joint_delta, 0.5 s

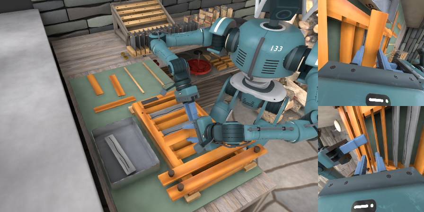R joints 85 47 -81 106 -85 57 -100, 499 -73 947, 25 59 -77, -30 -71 -64, 26. L joints 75 15 -69 62 112 -69 20, 558 -56 921, -10 -77 -63, -25 -59 77, 39. Torso joints 316. Base. Camera 1061 214 1544, -58 -48 -66, -63 77 0

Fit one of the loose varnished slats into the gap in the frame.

R483461486469478487497476 L500500500501500500500491 B500500500
